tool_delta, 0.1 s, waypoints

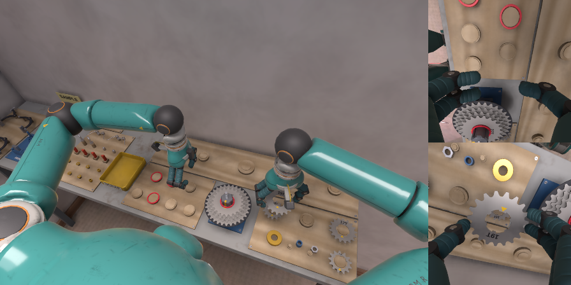R 112 628 340, -3 100 5, -100 -3 -1, 74, tips 0 -48 146, 12 43 147, -12 42 147. L -149 635 442, 1 100 0, 37 0 93, 45, tips 0 32 130, 12 -30 131, -12 -30 131. Base. Camera 749, -8 74 66, 99 10 0

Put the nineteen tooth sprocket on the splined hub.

R486583459500505499485t500506500i500495500m500495500 L570515549498500500499i500500500m500500500 B500500500
